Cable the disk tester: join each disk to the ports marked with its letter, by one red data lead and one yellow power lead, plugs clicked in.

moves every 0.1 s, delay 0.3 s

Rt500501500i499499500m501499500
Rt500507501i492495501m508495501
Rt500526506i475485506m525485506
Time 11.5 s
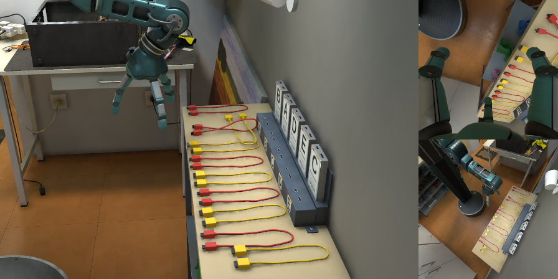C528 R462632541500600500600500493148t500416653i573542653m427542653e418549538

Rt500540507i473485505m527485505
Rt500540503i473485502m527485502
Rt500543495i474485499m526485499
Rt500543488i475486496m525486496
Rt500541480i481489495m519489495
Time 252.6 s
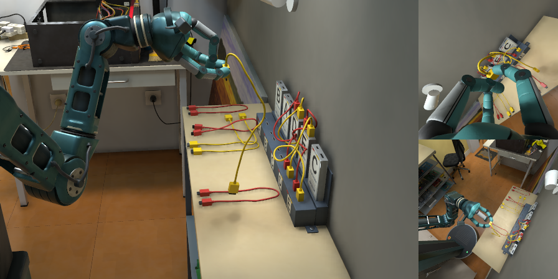C528 R505583491586550507450587495021t500522624i516509652m486508650e429621449

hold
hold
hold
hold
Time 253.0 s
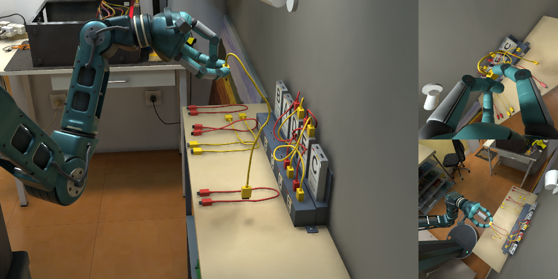C528 R505583491586550507450587495021t500522625i516509652m486508650e429621449

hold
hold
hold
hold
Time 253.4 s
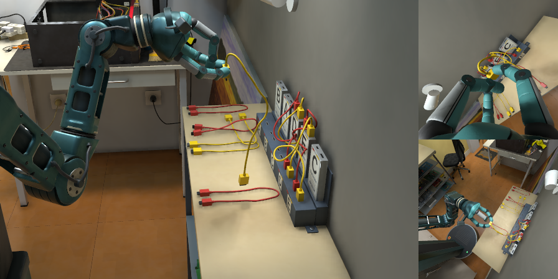C528 R505583491586550507450587495021t500522624i516509652m486508650e429621449

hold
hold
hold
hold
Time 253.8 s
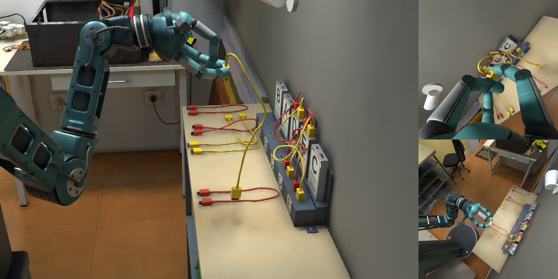C528 R505583491586550507450587495021t500522624i516509652m486508650e429621449

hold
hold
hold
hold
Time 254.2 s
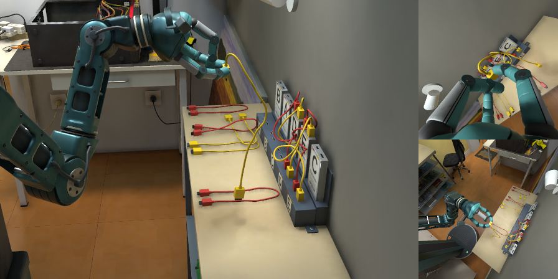C528 R505583491586550507450587495021t500522625i516509652m486508650e429621449

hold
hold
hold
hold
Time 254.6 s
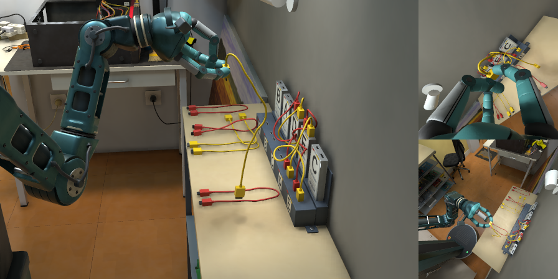C528 R505583491586550507450587495021t500522624i516509652m486508650e429621449

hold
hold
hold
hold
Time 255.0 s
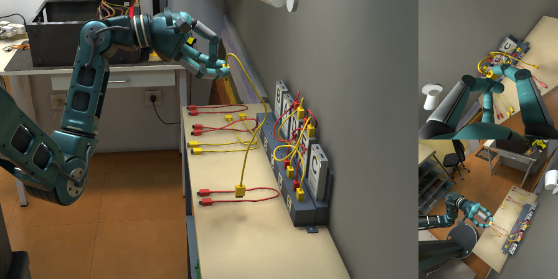C528 R505583491586550507450587495021t500522625i516509652m486508650e429621449

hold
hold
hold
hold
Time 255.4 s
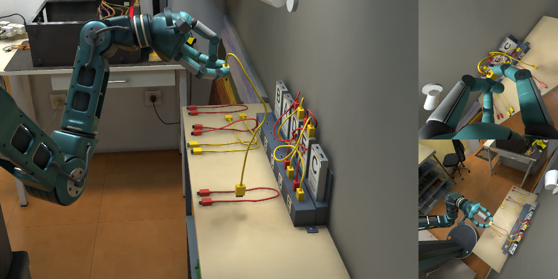C528 R505583491586550507450587495021t500522624i516509652m486508650e429621449

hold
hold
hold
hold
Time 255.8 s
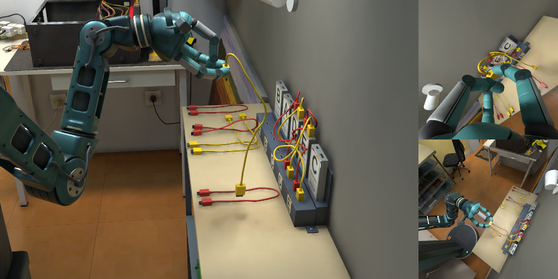C528 R505583491586550507450587495021t500522625i516509652m486508650e429621449

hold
B508500500
B523500500
B539500500
B547500501
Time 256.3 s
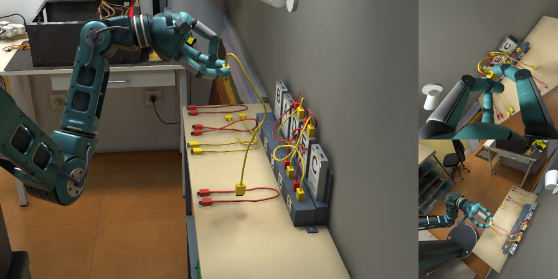C528 R505583491586550507450587495021t500522625i516509652m486508650e429621449

B547500501
B538500501
B523500500
hold
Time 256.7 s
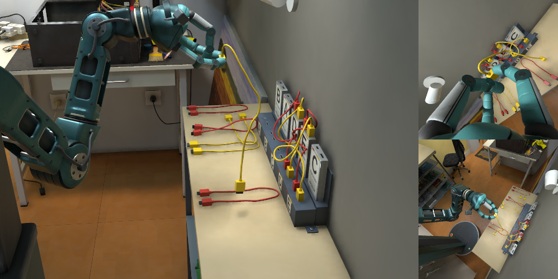C528 R503584508586550507450587495021t500522624i516509652m486508650e427621462

hold
hold
hold
hold
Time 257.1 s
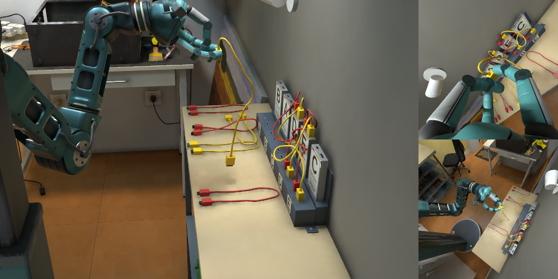C528 R502584516586550507450587495021t500522625i516509652m486508650e426621473

hold
hold
hold
hold
